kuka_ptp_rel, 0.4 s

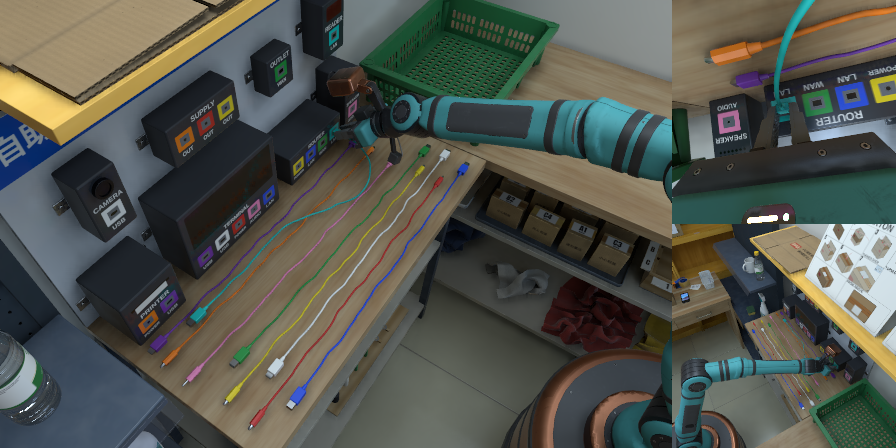R joints 19 18 98 38 14 -43, 941 -276 55, 79 -13 -59, 16 99 0, 16. Camera 551 615 906, 26 -57 -78, -91 -42 0

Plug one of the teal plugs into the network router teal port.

PTP_REL {A1 0.08, A2 -0.65, A3 0.85, A4 2.02, A5 -0.24, A6 -2.24}
GRIP(29.8)
